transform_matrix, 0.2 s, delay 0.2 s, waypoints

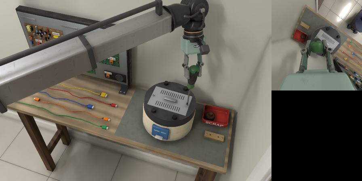R 714 -639 316, -26 -20 -95, -59 81 0, 32. Base. Camera -15 -709 986, 63 25 -73, 37 -93 0
matrix: -0.763 -0.591 -0.262 0.714 -0.558 0.807 -0.195 -0.639 0.327 -0.002 -0.945 0.316; gripper: 0.032
base: 0.000 0.000 0.000

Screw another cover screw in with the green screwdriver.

matrix: -0.919 0.240 -0.314 0.715 0.224 0.971 0.087 -0.643 0.326 0.010 -0.945 0.313; gripper: 0.000
